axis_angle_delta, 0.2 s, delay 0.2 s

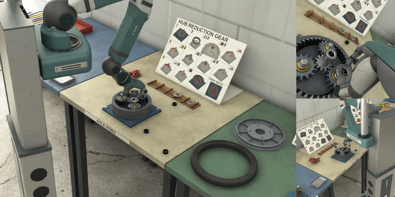R 362 51 85, 0 8 -100, 100 0 0, 19, tips 17 22 107, 17 69 108, 6 44 65. Base. Camera -263 -1368 1084, 37 76 -54, 91 -42 3

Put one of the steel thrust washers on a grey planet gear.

position: -0.1 0.1 -1.5; rotation: 0.93 -0.03 0.35 0.2; gripper: 0.5; thumb: 0.0 0.2 -0.1; index: 0.0 -0.4 -0.2; middle: 0.0 0.0 0.1
